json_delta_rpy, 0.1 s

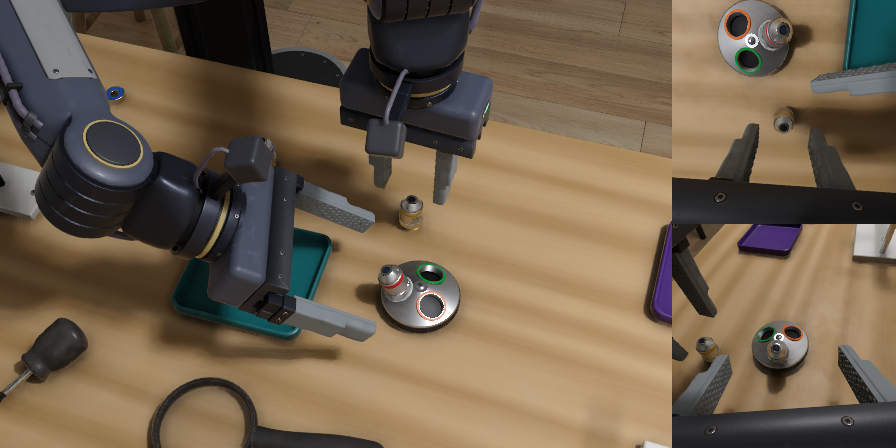R 741 -17 857, 26 78 -57, 95 -32 0, 96. L 671 59 864, 0 0 -100, -65 -76 0, 44. Camera 1092 -118 1418, -58 14 -80, 31 95 -5

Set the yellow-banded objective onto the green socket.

{"left": {"position": {"x": -0.7, "y": 0.6, "z": -5.7}, "grip": 0.37}}
